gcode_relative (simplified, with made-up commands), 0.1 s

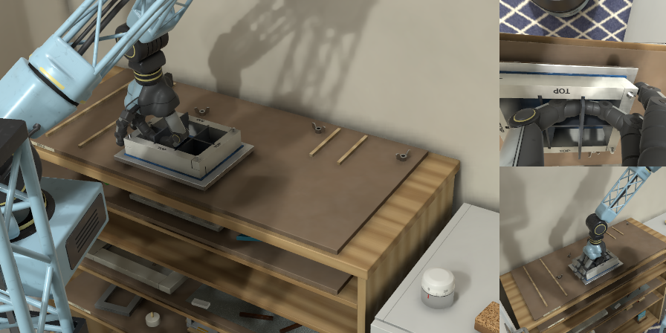R 627 -32 56, 12 2 -99, 33 94 6, 0, tips 0 -13 157, 30 95 176, 0 8 159, -30 103 174. Camera -851 -687 1010, 80 25 -54, 25 -97 -6

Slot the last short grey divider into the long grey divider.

G91 G1 X-0.3 Y0.7 Z-0.5 A0.0 B0.0 C0.0 S0.4
